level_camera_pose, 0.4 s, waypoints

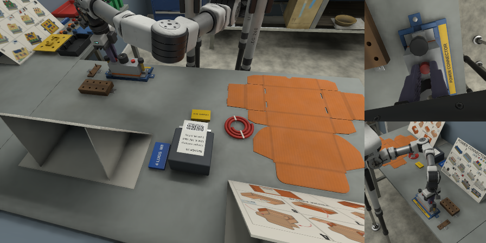R -332 433 679, 0 100 4, 21 -4 98, 16. Base. Camera 524, -6 81 59, 100 7 0
R417608420500600504521496598016 B500500500

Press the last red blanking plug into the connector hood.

R417607420501600505521495598000
